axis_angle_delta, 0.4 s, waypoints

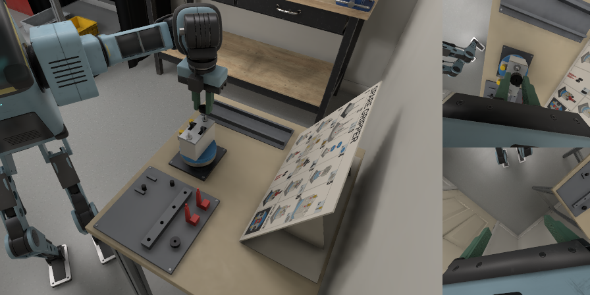R 429 -55 1186, 0 0 -100, 0 100 0, 110. L 332 524 1023, 0 0 -100, 80 60 0, 24. Base. Camera 904 254 1554, -59 34 -74, 47 88 3

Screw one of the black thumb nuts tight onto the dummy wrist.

right position: 0.0 0.0 0.0
left position: -0.4 0.8 -1.2; rotation: 0.00 -0.01 1.00 5.1; gripper: 1.4
base: 0.0 0.0 0.0
